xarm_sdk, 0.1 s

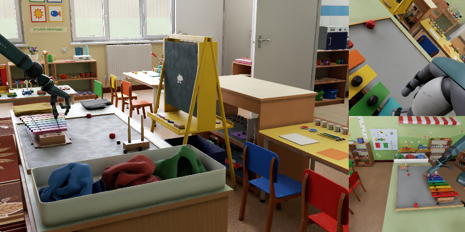R 236 482 104, 0 -3 -100, 33 94 -3, 13, tips 15 27 124, 15 67 126, 7 43 74. Base. Camera 1766 -511 534, -62 74 -25, 76 64 0
arm.set_servo_cartesian([235.5, 481.8, 103.9, -178.1, 0.5, 160.8])
arm.set_gripper_position(118)
arm.move_thumb(15.1, 27.0, 124.2)
arm.move_index(15.4, 67.2, 125.6)
arm.move_middle(6.6, 43.4, 74.2)
base.move(0.0, 0.0, 0.0)

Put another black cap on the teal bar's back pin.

arm.set_servo_cartesian([294.2, 488.7, 96.4, -178.4, 0.6, 155.1])
arm.set_gripper_position(114)
arm.move_thumb(14.4, 26.6, 124.2)
arm.move_index(14.9, 66.7, 125.4)
arm.move_middle(6.6, 43.5, 74.4)
